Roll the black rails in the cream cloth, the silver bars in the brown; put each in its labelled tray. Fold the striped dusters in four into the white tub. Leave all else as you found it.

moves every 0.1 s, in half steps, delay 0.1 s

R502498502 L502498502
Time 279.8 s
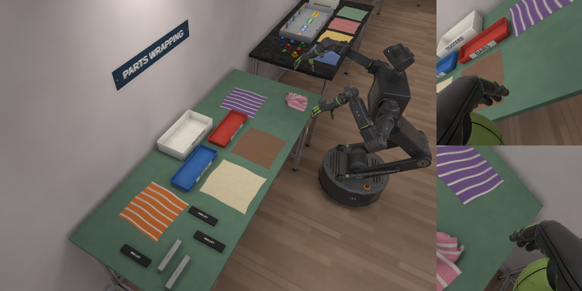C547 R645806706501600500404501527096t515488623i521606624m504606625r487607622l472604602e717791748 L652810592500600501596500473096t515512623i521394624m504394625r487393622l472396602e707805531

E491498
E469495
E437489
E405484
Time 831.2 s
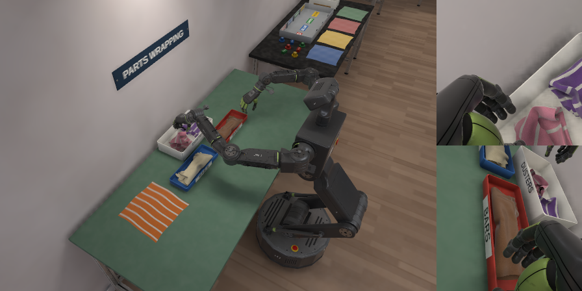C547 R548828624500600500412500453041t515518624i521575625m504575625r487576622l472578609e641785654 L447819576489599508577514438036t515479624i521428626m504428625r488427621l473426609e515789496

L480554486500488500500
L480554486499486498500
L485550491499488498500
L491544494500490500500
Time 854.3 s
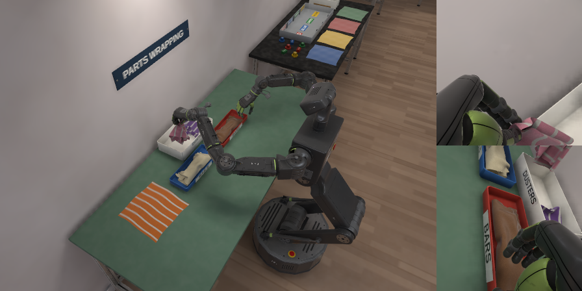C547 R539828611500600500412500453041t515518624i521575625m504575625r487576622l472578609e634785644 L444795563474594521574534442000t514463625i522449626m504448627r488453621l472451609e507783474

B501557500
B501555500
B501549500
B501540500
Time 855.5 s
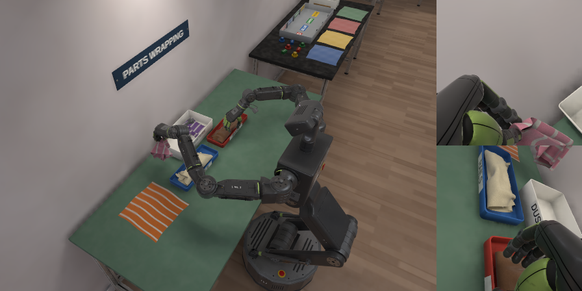C547 R521828582500600500412500453041t515518624i521575625m504575625r487576622l472578609e614785612 L425795534474594521574534442000t514463625i522449626m504448627r488453621l472451609e487783443

hold
hold
hold
hold
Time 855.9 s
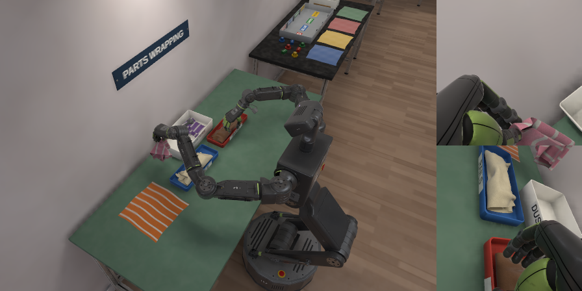C547 R520828582500600500412500453041t515518624i521575625m504575625r487576622l472578609e614785612 L425795534474594521574534442000t514463625i522449626m504448627r488453621l472451609e487783443

R501488497496506500500t500496500i500504500m500504500r500504500l500504500 L524496501501500497500
R502478496493514500500 L548494506504500495500
R504470495489520502500 L569494509506500491500
R503464493488524503500 L583494513507500489500
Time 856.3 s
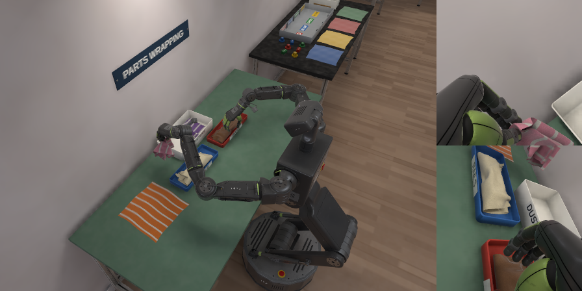C547 R520825582500600496409498459048t515515624i521578625m504578625r487579622l472581609e614784612 L432794535476594523575533442000t514463625i522449626m504448627r488453621l472451609e487783442

R501462494485526502500 L587494515507500489500
R500464493485528502500 L584496514506500487500
R500468493485528502500 L580498512506500487500
R499470491485526502500 L577498511507500489500e500500500
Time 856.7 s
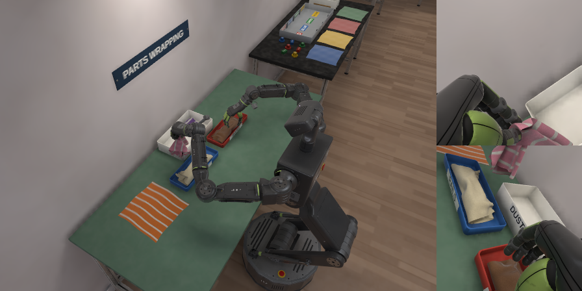C547 R520817580496599486402493479049t515515624i521579625m504579625r487579622l472581609e617783613 L451794538485595528578529444000t514463625i522449626m504448627r488453621l472451609e487785440

R499470491485526502500 L572498510507500489500e500498500
R498472492483526503500 L568498508507502489500
R498474492481524507500 L566500509507502489500
R496476490482522509500 L564500508507500489500
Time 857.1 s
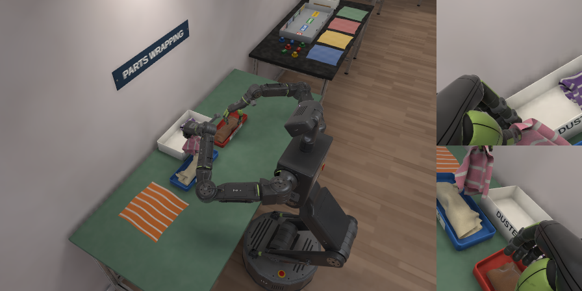C547 R519811578489596475401489500049t515514624i521579625m504579625r487579622l472581609e620781613 L467794541493594533580526445000t514463625i522449626m504448627r488453621l472451609e487785440

R497478488482522509500 L562502509507500489500
R497478488480524510500 L559502508508500490500
R496480486479524508500 L558504507508502490500
R495480484479522508500 L557506505508502490500
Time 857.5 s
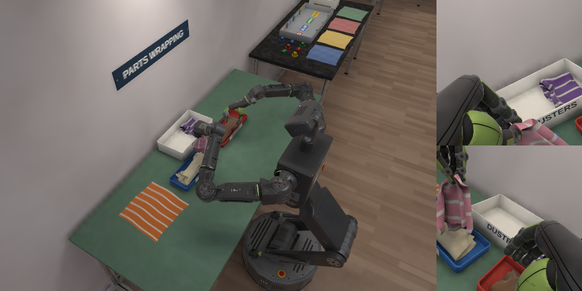C547 R518806576477590464403484520049t515514624i521579625m504579625r487579622l472581609e623782613 L480795544500592539582523447000t514463625i522449626m504448627r488453621l472451609e487787441

R492480484480522510500e507498500 L551508504508500490500
R494482483480524510500e504498500 L550508505508500490500
R494484483480524510500e502498499 L547510504507502489500
R493486481482522509500e498504501 L542510503507502489500
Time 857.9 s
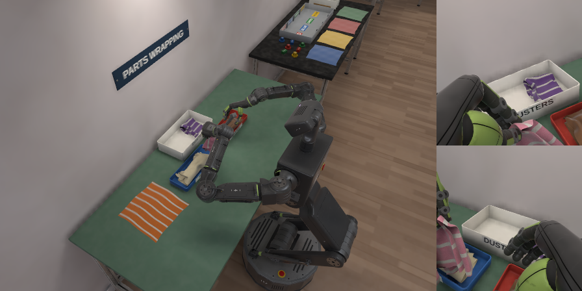C547 R516802572464582455410482539049t515514624i521579625m504579625r487579622l472581609e625782613 L492797545507589544583520448000t514463625i522449626m504448627r488453621l472451609e487790443

R495490484485518507500 L532506502506500491500
R494494487489512505500 L522504501504500495500
R498496492494506501500 L511502498
hold
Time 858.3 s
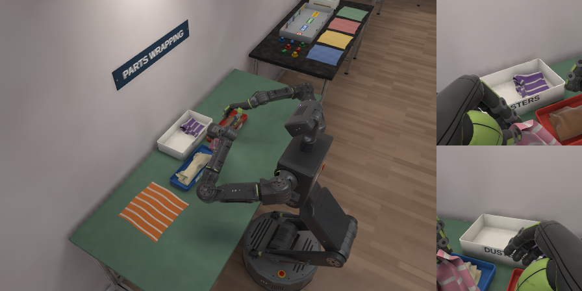C547 R514800570455575452416483551049t515514624i521579625m504579625r487579622l472581609e625783613 L498799546512587548584517448000t514463625i522449626m504448627r488453621l472451609e487793444

hold
L501498497
hold
hold
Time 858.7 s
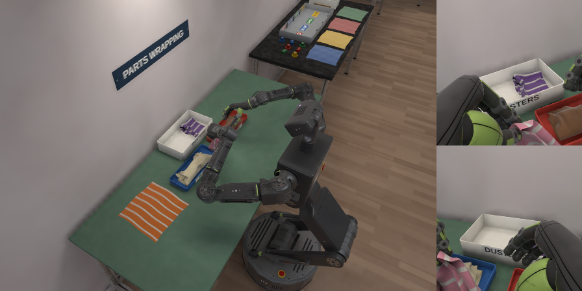C547 R514800569455575452416483552049t515514624i521579625m504579625r487579622l472581609e624783613 L498799546512587548584517448000t514463625i522449626m504448627r488453621l472451609e487793444

R501498497
hold
hold
hold
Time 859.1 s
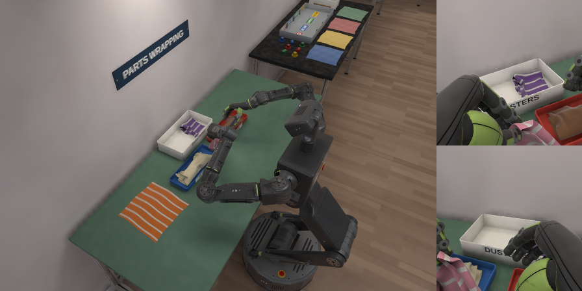C547 R514800569455575452416483552049t515514624i521579625m504579625r487579622l472581609e624783613 L498799546512587548584517448000t514463625i522449626m504448627r488453621l472451609e487793444

hold
R501498497
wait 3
L501498497
hold
R501498497
R494502487501500497500
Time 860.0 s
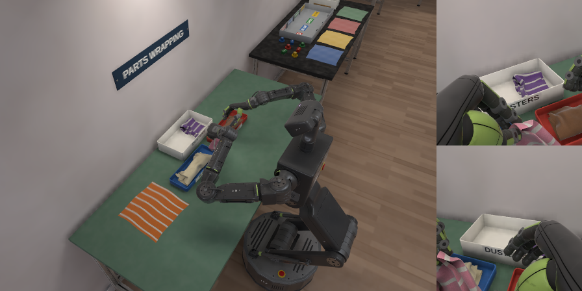C547 R514800569455575452416483552049t515514624i521579625m504579625r487579622l472581609e624783613 L498799546512587548584517448000t514463625i522449626m504448627r488453621l472451609e487793444

R488508472498500492500
R479510459496502486500
R477512451496502482500
R478514453497500488500
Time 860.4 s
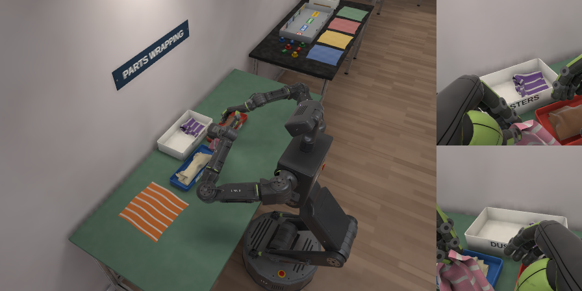C547 R510803562462578450415493553049t515514624i521579625m504579625r487579622l472581609e614782612 L498799546512587548584517448000t514463625i522449626m504448627r488453621l472451609e487793444

R480512460500500496500
R484510466e463498492
R485508467e468498494
R487508471e469498491
